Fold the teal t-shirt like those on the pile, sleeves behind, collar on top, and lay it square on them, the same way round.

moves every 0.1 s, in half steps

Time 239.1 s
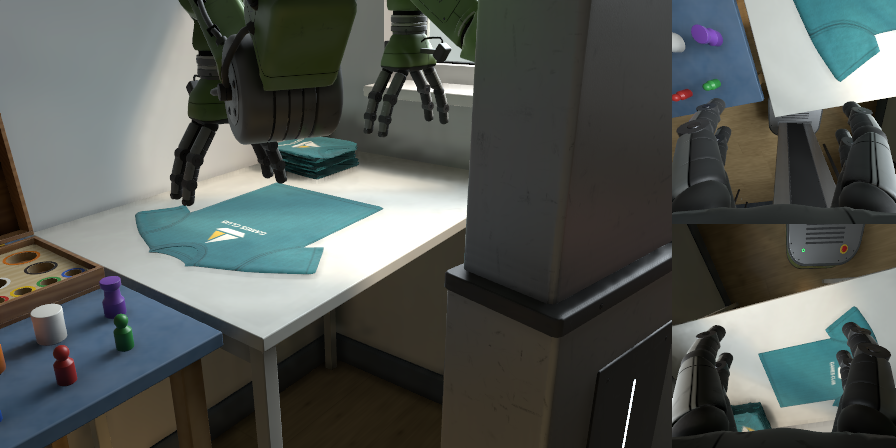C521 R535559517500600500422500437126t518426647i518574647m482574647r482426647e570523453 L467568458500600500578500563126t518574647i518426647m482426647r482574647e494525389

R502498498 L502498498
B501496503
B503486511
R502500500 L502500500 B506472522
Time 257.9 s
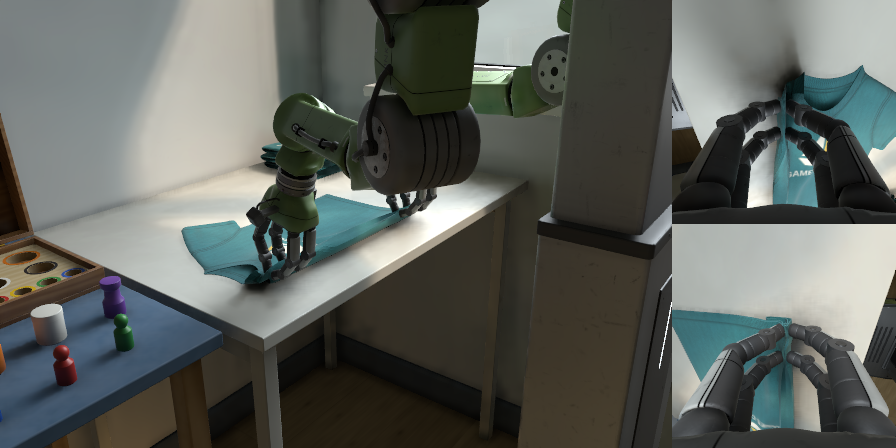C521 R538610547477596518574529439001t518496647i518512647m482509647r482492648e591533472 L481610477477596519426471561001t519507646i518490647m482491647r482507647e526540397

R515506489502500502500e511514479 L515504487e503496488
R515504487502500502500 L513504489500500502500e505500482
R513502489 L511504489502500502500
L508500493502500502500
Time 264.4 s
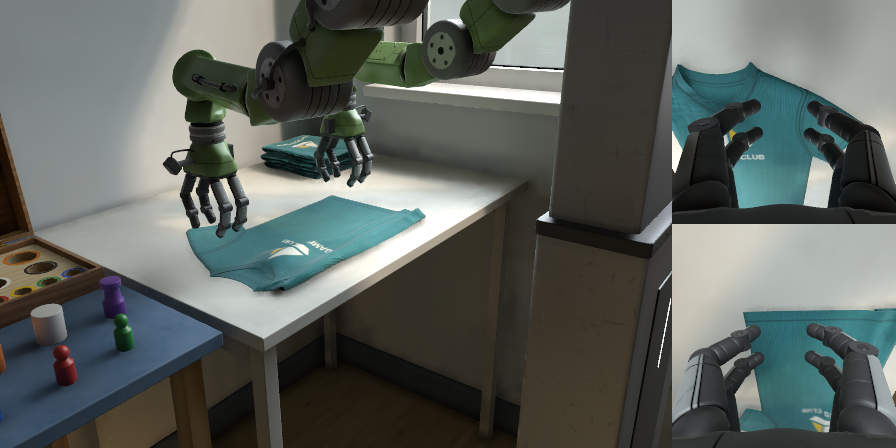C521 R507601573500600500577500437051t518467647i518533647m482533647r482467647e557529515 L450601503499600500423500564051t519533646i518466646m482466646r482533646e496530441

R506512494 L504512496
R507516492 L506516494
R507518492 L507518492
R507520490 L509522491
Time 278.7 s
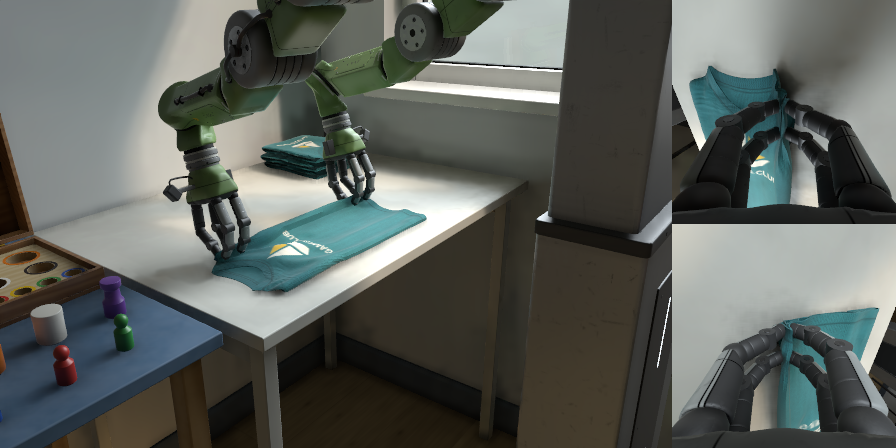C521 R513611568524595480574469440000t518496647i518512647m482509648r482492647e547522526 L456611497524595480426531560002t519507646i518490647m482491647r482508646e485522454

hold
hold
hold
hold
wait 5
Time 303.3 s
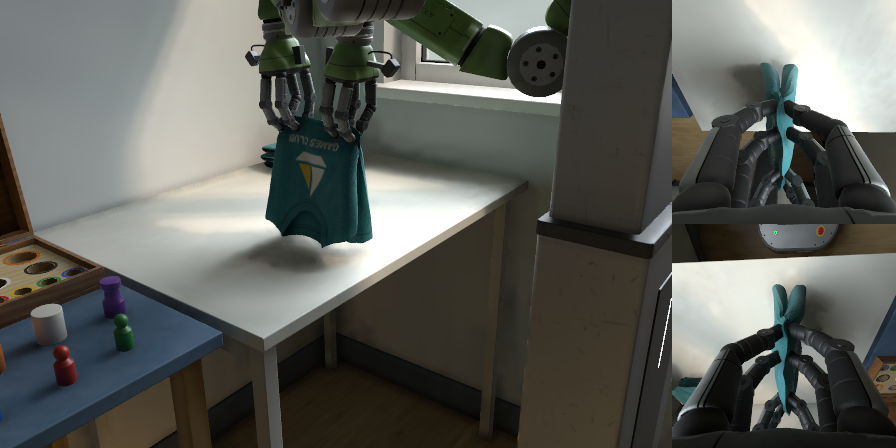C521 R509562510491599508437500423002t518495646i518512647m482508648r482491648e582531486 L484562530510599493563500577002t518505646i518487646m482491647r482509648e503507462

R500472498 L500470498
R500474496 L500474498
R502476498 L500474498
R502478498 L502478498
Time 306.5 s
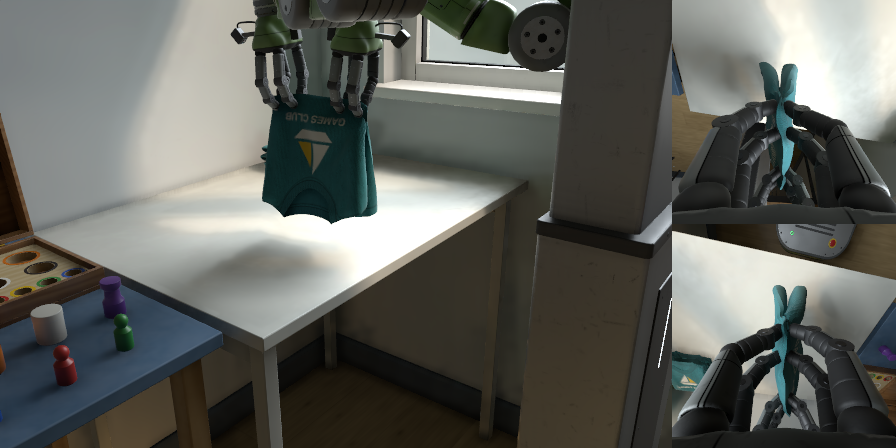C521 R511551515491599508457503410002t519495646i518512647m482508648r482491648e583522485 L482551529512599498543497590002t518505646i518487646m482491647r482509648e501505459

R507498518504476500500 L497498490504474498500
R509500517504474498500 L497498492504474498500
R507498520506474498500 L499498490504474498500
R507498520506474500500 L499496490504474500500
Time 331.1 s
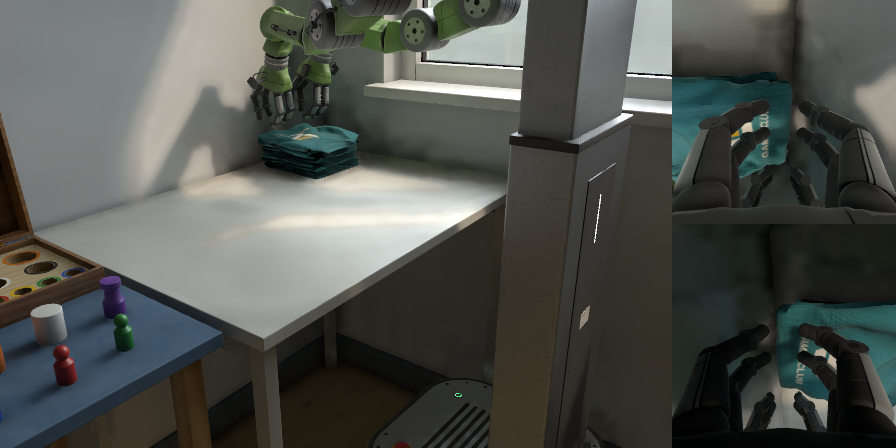C521 R479583681467594511574533441032t518476647i518524647m482524647r482476646e557528621 L458583655482594530426467559032t518524646i518476647m482476646r482524647e505520568

R502474496 L504476494
R504478494502500502500 L504478494502500502500
R504480496 L504478496502500502500
R504484496502500502500 L504484496502500502500
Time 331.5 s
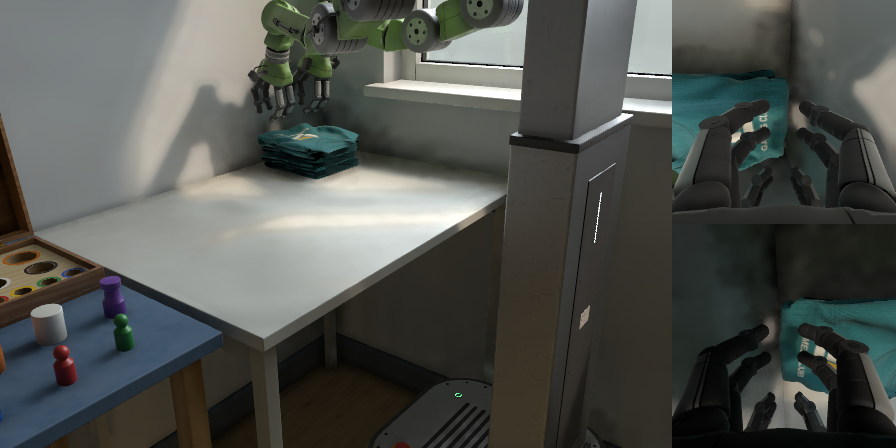C521 R479579680466593512573535442032t518476647i518524647m482524647r482476646e558528621 L459579655481593531427465559032t518524646i518476647m482476646r482524647e506522566

R504486496 L504486496
L502492496
hold
hold
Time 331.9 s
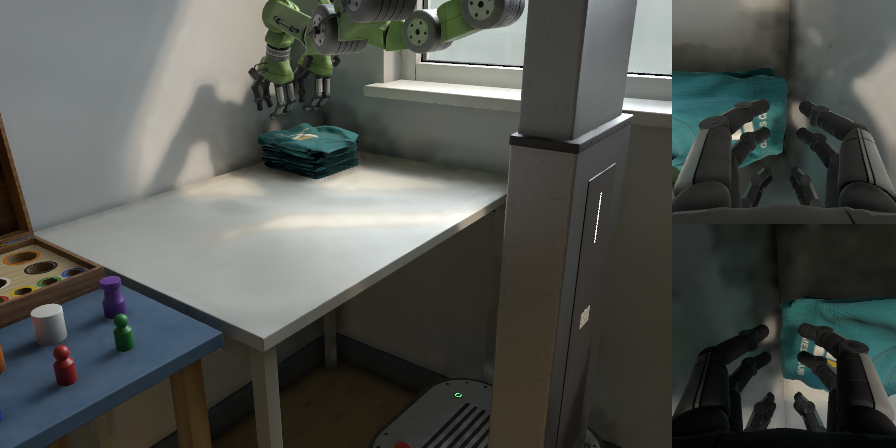C521 R479578680465593513573535442032t518476647i518524647m482524647r482476646e558528620 L459578655480593532427465558032t518524646i518476647m482476646r482524647e507523566

R506494494500500502500t500494500i500506500m500506500r500494500 L505496492500500502500t500506500i500494500m500494500r500506500
R513490487502500504500t500489500i500511500m500511500r500489500 L513492487502500504500t500512500i500488500m500489500r500512500
R519488483t500484500i500516500m500516500r500484500 L519488483t500516500i500484500m500484500r500516500
R523488480502500504500t500483500i500518500m500518500r500482500 L523486478502500504500t500517500i500482500m500482500r500518500
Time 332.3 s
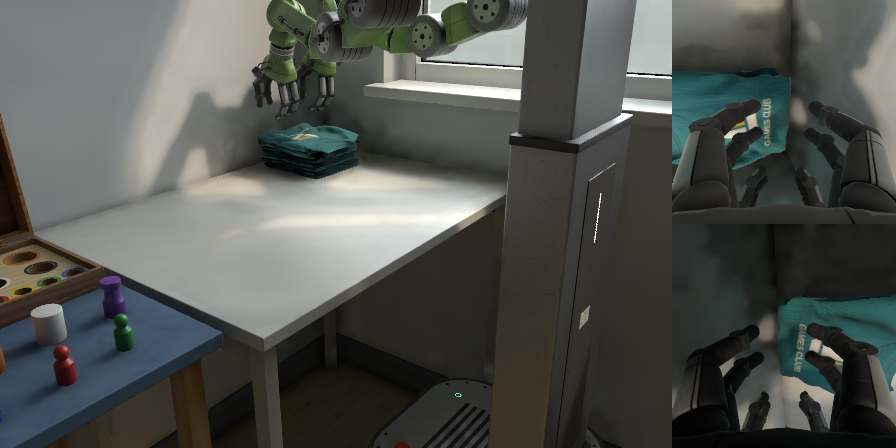C521 R482576678463592514572538442058t518462647i518536647m482536647r482464647e561531618 L462576653479592533428463558059t518538647i518463647m482463646r482537647e509526563

R525486478502500504500t500482500i500519500m500519500r500481500 L525486476502500504500t500517500i500482500m500481500r500518500
R527486476502500502500t500483500i500519500m500519500r500481500 L527488476502500502500t500517500i500481500m500481500r500519500
R527482476502500502500t500483500i500518500m500518500r500482500 L527484476502500502500t500517500i500482500m500482500r500519500
R528482474502500502500t500485500i500518499m500518499r500482499 L530482474502500502500t500517500i500482500m500482500r500518500
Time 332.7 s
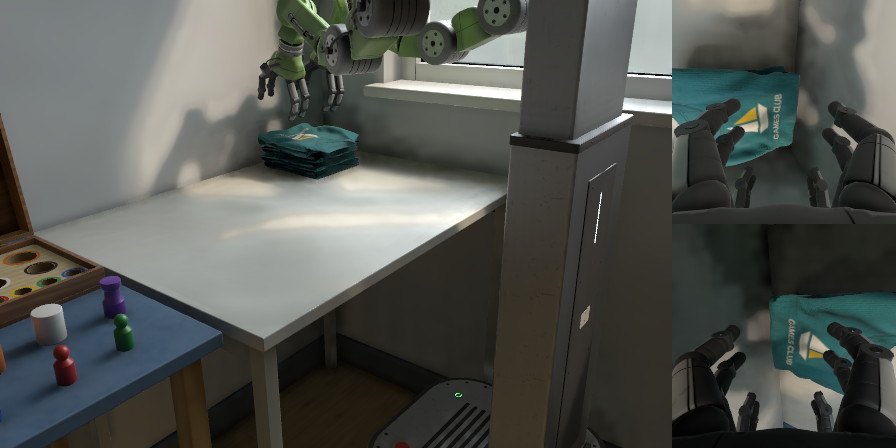C521 R487574674461591515572540443098t518443647i518557647m482557647r482443647e566534613 L466574649477591534428460557098t518557647i518443647m482443647r482557647e513532559

R532482472t500483500i500517500m500517500r500483500 L532482472t500514500i500483499m500483499r500517499
R534482470t500490500 L534482470
R536480468t500494500i500505500 L536480470t500507500m500495500
R536480468i500501500m500501500r500499500 L536480468t500503500
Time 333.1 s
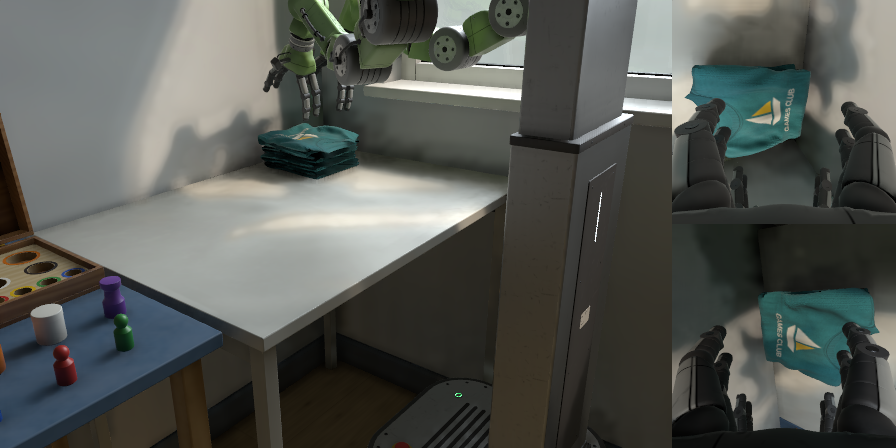C521 R495570668461591516571541443126t518427647i518574647m482574647r482426647e572537608 L474569642476591535429459557126t518574647i518426646m482426646r482574646e517536553

R536480468 L536480468
R538480467 L538480467
R538478467 L538478467
R538478467 L538478467
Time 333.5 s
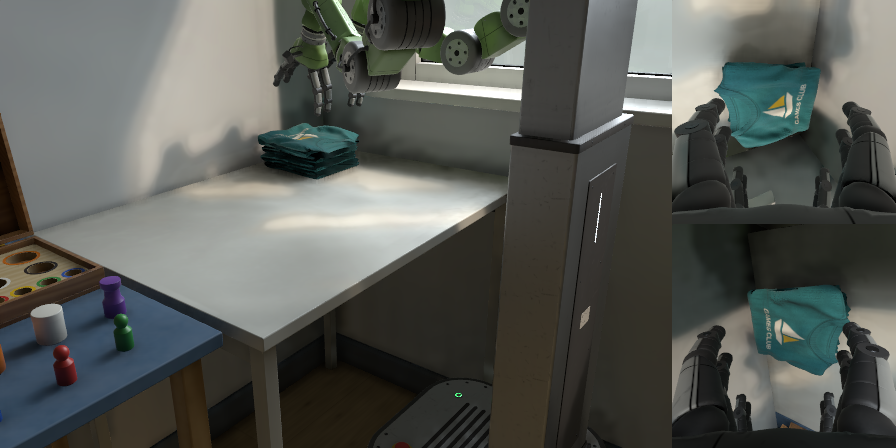C521 R502566662461591516571541443126t518426647i518574647m482574647r482426647e578539603 L481566637476591535429459557126t518574647i518426646m482426647r482574646e522539548

R536478468 L536478468
R534478470 L536478470
R534478470 L534478470
R532478472 L532478472
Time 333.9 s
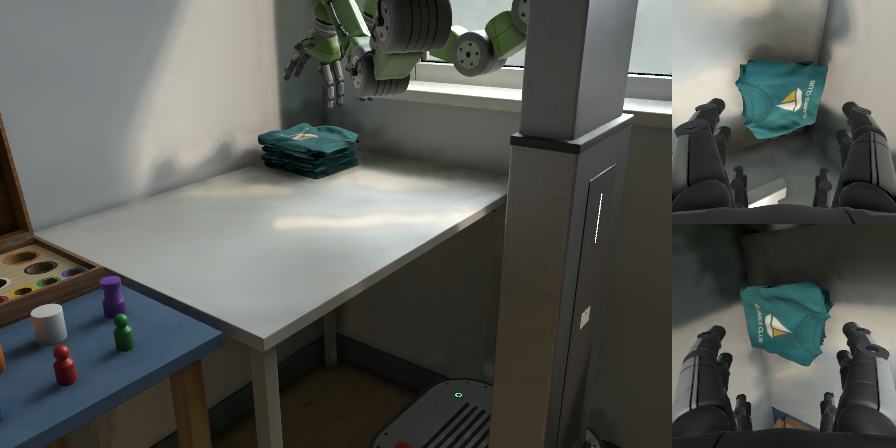C521 R510561655461591516571541443126t518426647i518574647m482574647r482426647e583539598 L489561630476591535429459557126t518574647i518426646m482426647r482574646e525541544

R530478474498498498500 L530478474498500498500
R528478474 L528478474
R527478476498500498500 L529480476498500498500
R527480478498500496500 L527480478498500498500
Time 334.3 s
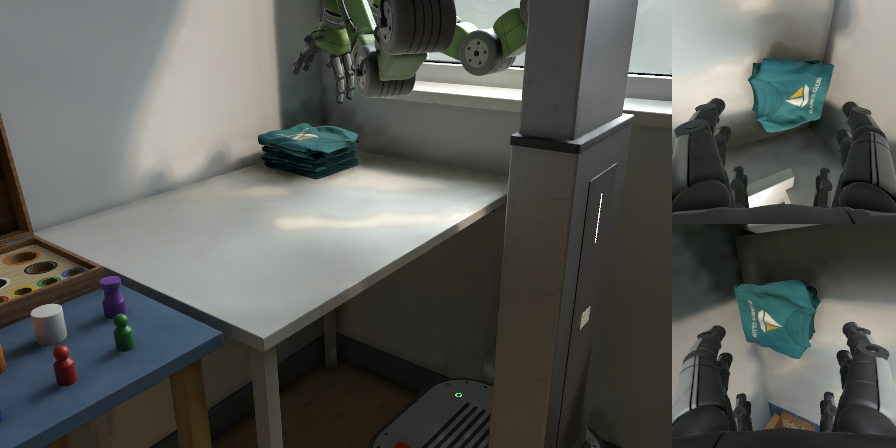C521 R516556651462591515572540443126t518426647i518574647m482574647r482426647e587538595 L496556625477591534428460557126t518574647i518426646m482426647r482574646e528541541

R523480480 L523480480498500498500
R521484481498500498500 L519482481498500498500
R517486483 L517486483498500498500
R513488487500500498500 L515488487
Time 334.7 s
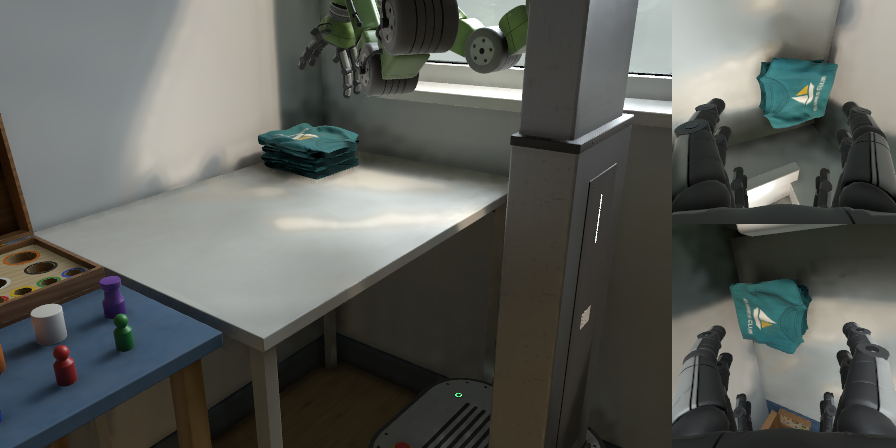C521 R520553647463592514572538442126t518426647i518574647m482574647r482426647e589537593 L499553622478592533428462558126t518574647i518426646m482426647r482574646e529540540

R507492492
L504498496
hold
hold
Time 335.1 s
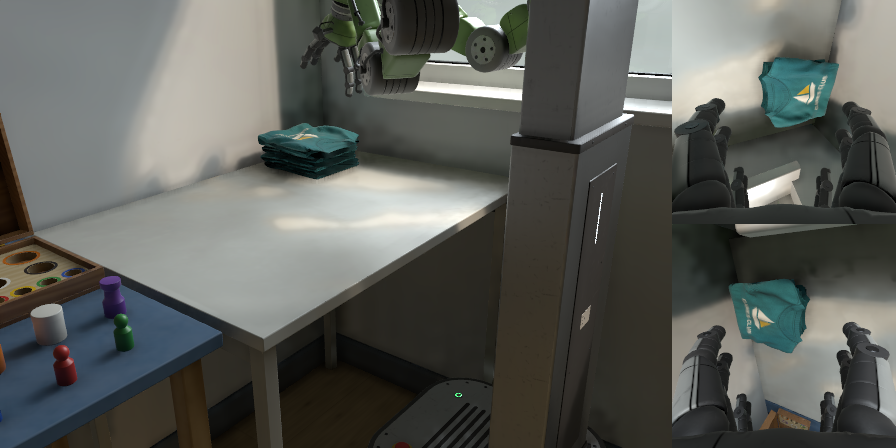C521 R520553647463592514573538442126t518426647i518574647m482574647r482426647e590536592 L500553621478592533428462558126t518574647i518426646m482426647r482574646e529539539

hold
hold
hold
hold
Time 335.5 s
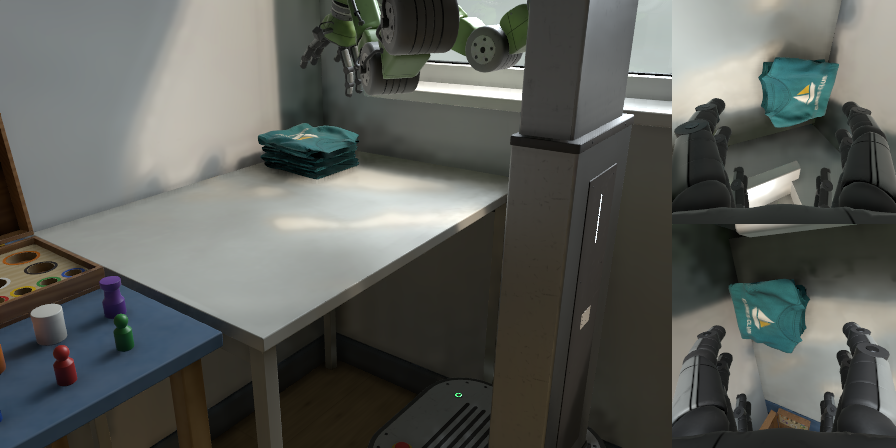C521 R520553647463592514573538442126t518426647i518574647m482574647r482426647e590536592 L500553621478592533428462558126t518574647i518426646m482426647r482574646e529539539

hold
hold
hold
hold
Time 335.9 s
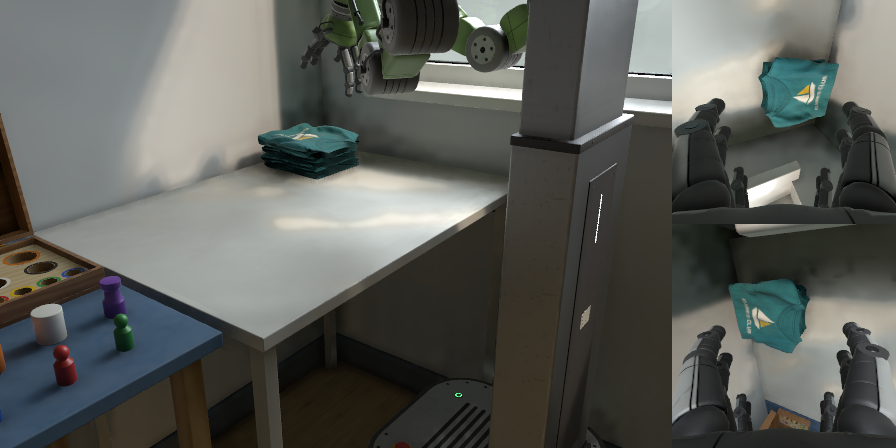C521 R520553647463592514573538442126t518426647i518574647m482574647r482426647e590536592 L500553621478592533428462558126t518574647i518426646m482426647r482574646e529539539

done
